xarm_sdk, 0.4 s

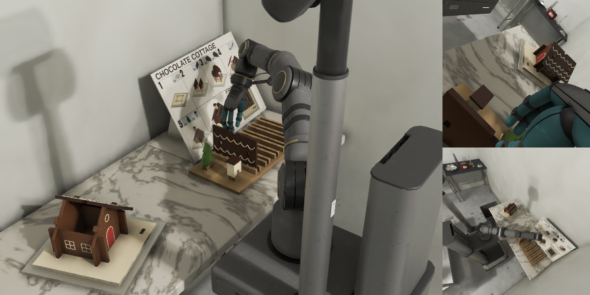R 445 -263 146, 0 0 -100, -1 100 0, 18, tips 13 24 105, 18 55 105, 3 55 105. Base. Camera -401 836 946, 54 -66 -53, -79 -62 -3
arm.set_servo_cartesian([444.9, -262.7, 145.6, 179.8, 0.1, -179.7])
arm.set_gripper_position(190)
arm.move_thumb(12.9, 23.9, 104.7)
arm.move_index(18.0, 54.5, 105.5)
arm.move_middle(3.0, 54.6, 105.1)
base.move(0.0, 0.0, 0.0)

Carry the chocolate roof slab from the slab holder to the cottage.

arm.set_servo_cartesian([443.9, -262.3, 109.8, 179.8, 0.1, -179.8])
arm.set_gripper_position(193)
arm.move_thumb(12.1, 24.3, 104.7)
arm.move_index(18.0, 54.6, 105.4)
arm.move_middle(3.0, 54.7, 105.1)
base.move(-0.1, 0.2, 0.0)
